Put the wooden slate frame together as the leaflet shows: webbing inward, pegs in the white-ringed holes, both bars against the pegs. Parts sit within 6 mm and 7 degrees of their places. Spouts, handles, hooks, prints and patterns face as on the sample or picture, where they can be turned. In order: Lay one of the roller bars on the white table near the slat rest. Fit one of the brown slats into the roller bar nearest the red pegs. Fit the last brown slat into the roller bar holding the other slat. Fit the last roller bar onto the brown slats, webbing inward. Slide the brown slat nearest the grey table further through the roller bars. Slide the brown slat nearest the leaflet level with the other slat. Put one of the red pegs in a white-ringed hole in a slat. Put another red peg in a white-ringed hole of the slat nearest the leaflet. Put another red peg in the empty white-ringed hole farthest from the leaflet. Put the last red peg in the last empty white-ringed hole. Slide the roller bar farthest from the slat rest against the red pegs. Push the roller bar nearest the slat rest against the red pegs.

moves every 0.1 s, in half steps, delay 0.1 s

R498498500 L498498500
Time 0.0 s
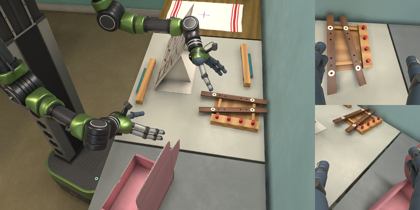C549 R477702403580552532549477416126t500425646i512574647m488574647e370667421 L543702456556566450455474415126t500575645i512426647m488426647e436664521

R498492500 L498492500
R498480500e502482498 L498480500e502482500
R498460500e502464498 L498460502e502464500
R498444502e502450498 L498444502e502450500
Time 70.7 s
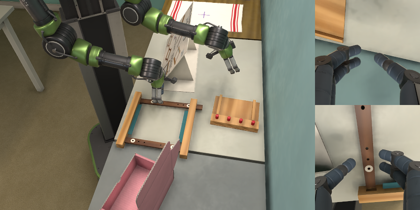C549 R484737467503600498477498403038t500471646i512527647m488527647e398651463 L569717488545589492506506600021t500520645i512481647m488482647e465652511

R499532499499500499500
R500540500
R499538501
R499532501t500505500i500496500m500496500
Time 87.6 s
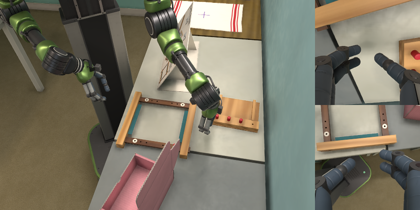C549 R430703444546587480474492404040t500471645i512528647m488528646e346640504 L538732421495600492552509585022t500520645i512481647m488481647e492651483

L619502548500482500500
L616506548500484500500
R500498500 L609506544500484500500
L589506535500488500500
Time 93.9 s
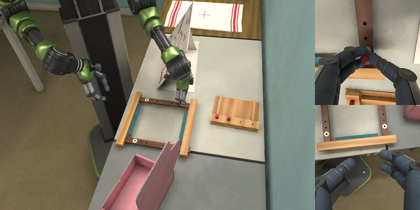C549 R430703444546587480474492404040t500471645i512528647m488528646e346640504 L510739462497599490537511592001t500509644i512491646m488491646e471651524

L499524501499500499500
L499524501
L499520501m500507497
Lt500496498i500503499m500503499
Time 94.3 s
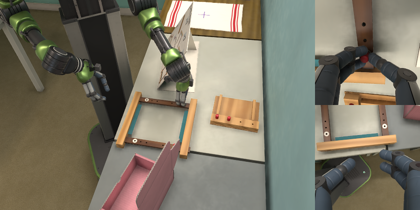C549 R430703444546587480474492404040t500471645i512528647m488528646e346640504 L510741462498599489537511592000t500508644i512491646m488490646e471651524

Lt500505500i500495500m500496500
L500512500t500511501i500491500m500492500
Lt500513503i500490501m500491501
Lt500514504i500490502m500492501
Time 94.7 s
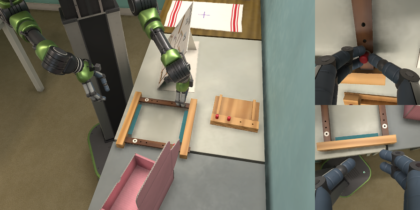C549 R430703444546587480474492404040t500471645i512528647m488528646e346640504 L510742462498599489537511592009t500510642i512485646m488484646e471651523

Lt500515504i500492501
Lt500517505m500499500
Lt500517505i500499500
Lt500503501i500502500m500501500
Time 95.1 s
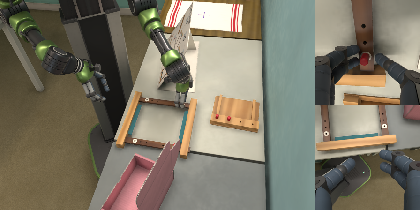C549 R430703444546587480474492404040t500471645i512528647m488528646e346640504 L510743462498599489537511592030t500526647i512478647m488480647e471651523

Lt500495499i500503500
Lt500493499i500504500
Li500504500
Li500504500
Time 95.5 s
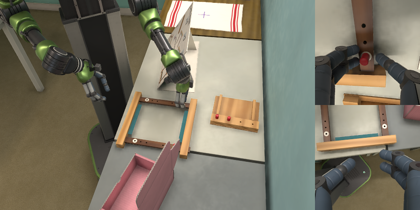C549 R430703444546587480474492404040t500471645i512528647m488528646e346640504 L510743462497599489537511592024t500521646i512479647m488480647e471651523

L501498501i500504500
L501488501i500505500
L503476500i500505499
L520460491500498500500
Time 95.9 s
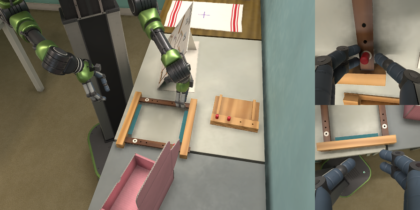C549 R430703444546587480474492404040t500471645i512528647m488528646e346640504 L510741462497599489537511592022t500520646i512482647m488480647e471651524

L541450479501496501500i500500499
L571452463501492501500i500498500
L592464450503490500500
L607478443503490500500
